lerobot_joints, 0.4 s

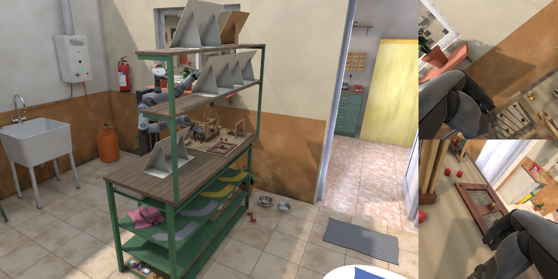R joints 37 52 -40 114 50 -67 24, 590 -123 995, 0 -1 -100, 84 55 0, 37, tips 17 20 124, 26 73 125, 6 73 125, -13 40 67. L joints 137 73 -126 106 -84 107 -48, 469 284 1201, 2 12 -99, 5 -99 -12, 0, tips 16 -37 123, 24 -54 125, 6 -54 124, -14 -43 56. Torso joints 709. Base. Camera 1816 -1952 1857, -49 80 -36, 85 52 0
{"right_j1.pos": 37.0, "right_j2.pos": 52.1, "right_j3.pos": -40.3, "right_j4.pos": 114.0, "right_j5.pos": 50.4, "right_j6.pos": -66.6, "right_j7.pos": 23.7, "right_grip.pos": 38, "right_thumb_x.pos": 16.7, "right_thumb_y.pos": 20.2, "right_thumb_z.pos": 124.0, "right_index_x.pos": 25.9, "right_index_y.pos": 73.2, "right_index_z.pos": 125.1, "right_middle_x.pos": 5.6, "right_middle_y.pos": 73.3, "right_middle_z.pos": 124.7, "right_ring_x.pos": -13.1, "right_ring_y.pos": 40.0, "right_ring_z.pos": 66.7, "left_j1.pos": 137.4, "left_j2.pos": 72.7, "left_j3.pos": -126.0, "left_j4.pos": 105.9, "left_j5.pos": -84.4, "left_j6.pos": 106.7, "left_j7.pos": -48.0, "left_grip.pos": 0, "left_thumb_x.pos": 15.9, "left_thumb_y.pos": -37.2, "left_thumb_z.pos": 122.9, "left_index_x.pos": 24.1, "left_index_y.pos": -53.6, "left_index_z.pos": 124.9, "left_middle_x.pos": 5.6, "left_middle_y.pos": -54.1, "left_middle_z.pos": 124.4, "left_ring_x.pos": -13.6, "left_ring_y.pos": -43.0, "left_ring_z.pos": 56.4, "t1.pos": 709.2, "forward.pos": 0.0, "left.pos": 0.0, "turn_left.pos": 0.0}

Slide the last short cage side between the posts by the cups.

{"right_j1.pos": 37.0, "right_j2.pos": 52.0, "right_j3.pos": -40.3, "right_j4.pos": 113.9, "right_j5.pos": 50.4, "right_j6.pos": -66.6, "right_j7.pos": 23.7, "right_grip.pos": 38, "right_thumb_x.pos": 16.8, "right_thumb_y.pos": 20.1, "right_thumb_z.pos": 124.0, "right_index_x.pos": 26.2, "right_index_y.pos": 73.0, "right_index_z.pos": 125.3, "right_middle_x.pos": 5.6, "right_middle_y.pos": 73.4, "right_middle_z.pos": 124.7, "right_ring_x.pos": -13.3, "right_ring_y.pos": 40.1, "right_ring_z.pos": 65.9, "left_j1.pos": 131.4, "left_j2.pos": 70.3, "left_j3.pos": -127.9, "left_j4.pos": 109.0, "left_j5.pos": -86.4, "left_j6.pos": 99.5, "left_j7.pos": -40.9, "left_grip.pos": 0, "left_thumb_x.pos": 19.1, "left_thumb_y.pos": -60.2, "left_thumb_z.pos": 113.1, "left_index_x.pos": 23.1, "left_index_y.pos": -40.1, "left_index_z.pos": 119.5, "left_middle_x.pos": 5.6, "left_middle_y.pos": -43.2, "left_middle_z.pos": 117.9, "left_ring_x.pos": -13.5, "left_ring_y.pos": -43.1, "left_ring_z.pos": 56.4, "t1.pos": 709.4, "forward.pos": 0.0, "left.pos": 0.0, "turn_left.pos": 0.0}
